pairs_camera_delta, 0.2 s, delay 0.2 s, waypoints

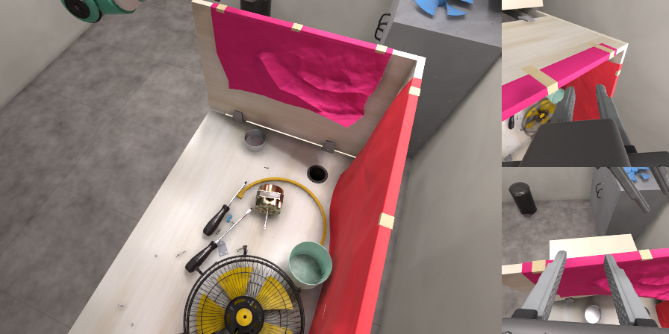R -22 -421 750, 44 -23 87, 82 49 -29, 50. L 133 -462 754, 53 81 25, 69 -25 -68, 28. Base. Camera 1714, 0 -50 -86

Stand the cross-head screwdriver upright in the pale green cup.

R: position x=+1 y=+1 z=+0 rotation rx=+0.1 ry=+0.0 rz=+0.0 | L: rotation rx=-0.8 ry=-0.1 rz=+0.0 | base forward=+1 left=-11 turn_left=+0.0
